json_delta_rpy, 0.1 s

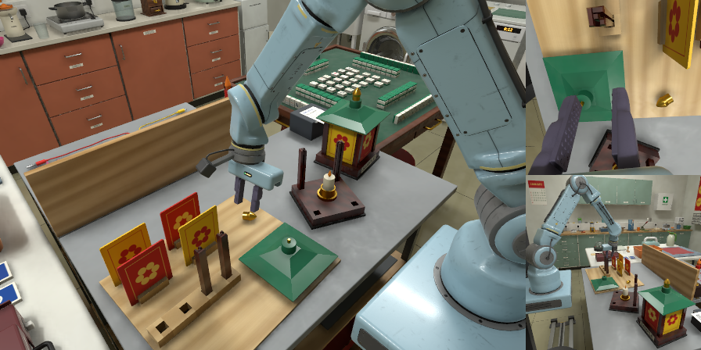R 470 218 201, -5 26 -97, 98 18 0, 30. Base. Camera 32 543 665, 60 -53 -60, -67 -74 -2

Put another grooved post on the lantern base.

{"arm": {"position": {"x": -0.9, "y": 17.0, "z": -1.5}, "rotation": {"roll": 1.3, "pitch": 0.2, "yaw": -1.6}}}
